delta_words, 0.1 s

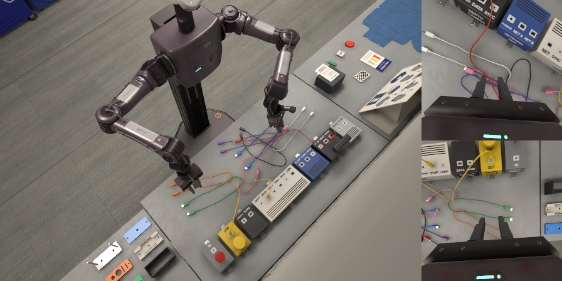R -193 1226 404, 17 97 -18, -74 0 -67, 30. L 222 1327 740, 28 94 -19, -39 -6 -92, 26. Base. Camera 1438, -9 88 46, 99 10 0

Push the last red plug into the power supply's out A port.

R right 0 tipaway 0 L left 54 down 7 near 2 tipaway 4 ccw 6 tipleft 10 B500500500
